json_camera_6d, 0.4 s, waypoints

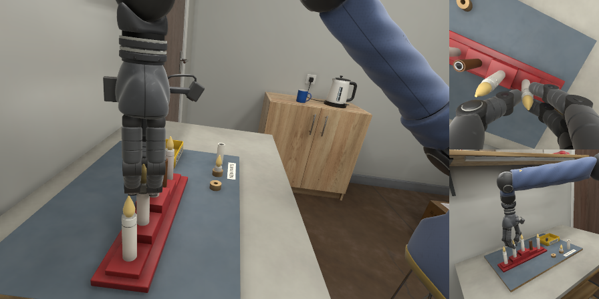R -129 46 418, -12 92 37, 30 39 -87, 7, tips 0 -14 177, 15 17 178, -15 13 177. Camera 1198, 12 -92 -38
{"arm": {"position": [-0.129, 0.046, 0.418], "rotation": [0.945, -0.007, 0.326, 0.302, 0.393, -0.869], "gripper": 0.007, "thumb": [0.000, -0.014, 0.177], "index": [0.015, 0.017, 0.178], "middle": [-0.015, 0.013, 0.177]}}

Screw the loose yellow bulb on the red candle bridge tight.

{"arm": {"position": [-0.130, 0.045, 0.416], "rotation": [0.676, -0.202, 0.709, 0.726, 0.345, -0.594], "gripper": 0.017, "thumb": [0.000, -0.021, 0.177], "index": [0.015, 0.022, 0.178], "middle": [-0.015, 0.019, 0.177]}}
